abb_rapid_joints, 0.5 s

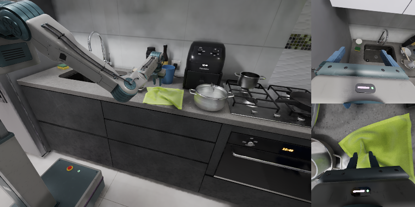R joints 16 49 84 50 -84 1, 580 -592 981, 31 1 -95, -10 -99 -4, 34. L joints 34 137 125 118 -47 33, 426 390 1566, 82 0 -58, 0 -100 0, 110. Torso joints 874. Camera -368 -835 1411, 82 22 -52, 28 -96 3
T_ROB_R: MoveAbsJ [15.6,49.0,84.1,49.7,-83.9,1.5], vmax, fine, tool0;
T_ROB_R: g_MoveTo 33.8;
T_ROB_L: MoveAbsJ [33.6,136.7,125.1,118.2,-46.7,32.9], vmax, fine, tool0;
T_ROB_L: g_MoveTo 110.0;
Set_torso [873.6];

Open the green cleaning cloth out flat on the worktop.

T_ROB_R: MoveAbsJ [20.2,43.1,81.6,50.2,-85.2,-23.6], vmax, fine, tool0;
